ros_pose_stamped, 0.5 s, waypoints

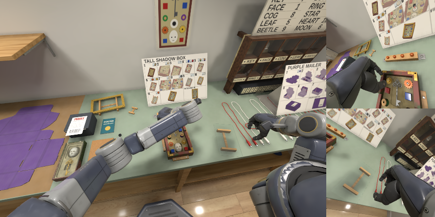R 341 -450 142, 0 0 -100, 98 -20 0, 24, tips 15 19 124, 15 74 125, 7 43 74, -10 40 66, -21 39 59. L 507 -104 73, 6 3 -100, -82 -58 -7, 7, tips 15 -31 125, 16 -63 125, 7 -42 71, -10 -41 62, -22 -39 58. Base. Camera 111 -15 619, 67 -11 -74, -17 -99 0
right_pose: {position: {x: 0.3406, y: -0.4499, z: 0.1420}, orientation: {x: 0.773, y: 0.634, z: 0.002, w: 0.000}}
right_gripper: {position: 0.0240}
right_thumb: {thumb_x: 0.0153, thumb_y: 0.0194, thumb_z: 0.1244}
right_index: {index_x: 0.0151, index_y: 0.0738, index_z: 0.1252}
right_middle: {middle_x: 0.0066, middle_y: 0.0431, middle_z: 0.0737}
right_ring: {ring_x: -0.0096, ring_y: 0.0400, ring_z: 0.0660}
right_little: {little_x: -0.0213, little_y: 0.0388, little_z: 0.0592}
left_pose: {position: {x: 0.5066, y: -0.1040, z: 0.0726}, orientation: {x: -0.887, y: 0.460, z: -0.018, w: 0.028}}
left_gripper: {position: 0.0068}
left_thumb: {thumb_x: 0.0149, thumb_y: -0.0306, thumb_z: 0.1246}
left_index: {index_x: 0.0157, index_y: -0.0630, index_z: 0.1248}
left_middle: {middle_x: 0.0069, middle_y: -0.0419, middle_z: 0.0710}
left_ring: {ring_x: -0.0100, ring_y: -0.0414, ring_z: 0.0622}
left_little: {little_x: -0.0215, little_y: -0.0393, little_z: 0.0579}
base: {forward: 0.0000, left: 0.0000, turn_left: 0.000}

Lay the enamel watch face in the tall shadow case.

right_pose: {position: {x: 0.3407, y: -0.4498, z: 0.1420}, orientation: {x: 0.773, y: 0.634, z: 0.001, w: 0.000}}
right_gripper: {position: 0.0241}
right_thumb: {thumb_x: 0.0152, thumb_y: 0.0197, thumb_z: 0.1243}
right_index: {index_x: 0.0151, index_y: 0.0731, index_z: 0.1253}
right_middle: {middle_x: 0.0066, middle_y: 0.0431, middle_z: 0.0739}
right_ring: {ring_x: -0.0096, ring_y: 0.0400, ring_z: 0.0662}
right_little: {little_x: -0.0211, little_y: 0.0389, little_z: 0.0593}
left_pose: {position: {x: 0.5067, y: -0.1034, z: 0.0818}, orientation: {x: -0.888, y: 0.460, z: -0.017, w: 0.029}}
left_gripper: {position: 0.0085}
left_thumb: {thumb_x: 0.0147, thumb_y: -0.0282, thumb_z: 0.1252}
left_index: {index_x: 0.0144, index_y: -0.0661, index_z: 0.1263}
left_middle: {middle_x: 0.0067, middle_y: -0.0428, middle_z: 0.0732}
left_ring: {ring_x: -0.0100, ring_y: -0.0403, ring_z: 0.0655}
left_little: {little_x: -0.0213, little_y: -0.0393, little_z: 0.0587}
